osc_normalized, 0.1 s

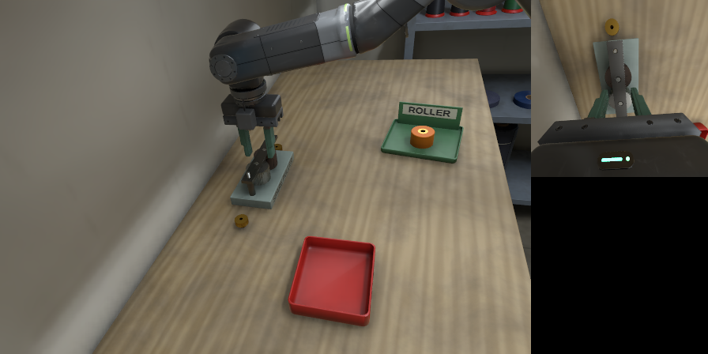R 767 23 84, 0 0 -100, -100 -4 0, 40. Base. Camera 461 625 526, 36 -71 -61, -93 -35 -14

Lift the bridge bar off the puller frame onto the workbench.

[0.001, -0.001, -0.007, 0.000, 0.000, 0.000, 0.27, 0.000, 0.000, 0.000]
